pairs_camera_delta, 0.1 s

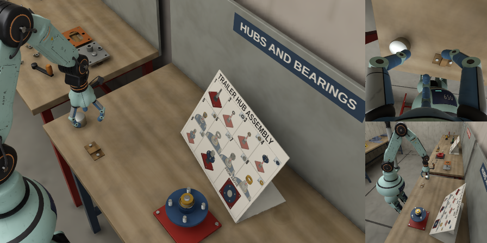R -345 -17 1555, 1 67 75, 36 69 -63, 72, tips 0 -44 146, 38 22 146, -38 22 146. Base. Camera 1242, -1 -67 -75

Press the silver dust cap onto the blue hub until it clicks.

position x=-33 y=-15 z=+35 rotation rx=+0.5 ry=-2.0 rz=-1.5 grip=-1 thumb thumb_x=+0 thumb_y=+1 thumb_z=+0 index index_x=+0 index_y=+0 index_z=+0 middle middle_x=+0 middle_y=+0 middle_z=+0 | base forward=+0 left=+0 turn_left=+0.0
